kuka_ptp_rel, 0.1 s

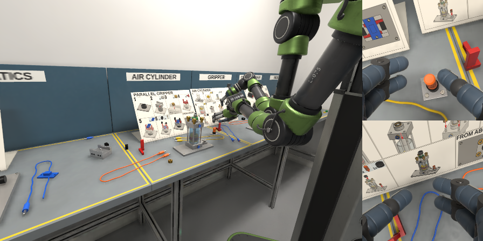R joints 69 -6 130 48 -96 80, 324 -572 172, 35 -49 -80, -82 -58 -1, 23, tips 0 -20 146, 12 19 147, -12 20 147. L joints -67 18 83 21 -55 74, 360 -392 99, 63 -51 -59, -75 -59 -29, 32, tips 0 25 145, 12 -24 146, -12 -24 146. Torso joints 648. Base. Camera 331 616 388, 25 -93 -29, -96 -26 3

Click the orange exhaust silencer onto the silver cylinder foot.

R: PTP_REL {A1 0.01, A2 0.03, A3 -0.06, A4 0.01, A5 0.00, A6 -0.01}
R: GRIP(22.6)
L: PTP_REL {A1 -0.01, A2 -0.06, A3 -0.13, A4 0.11, A5 0.26, A6 0.00}
L: GRIP(32.0)
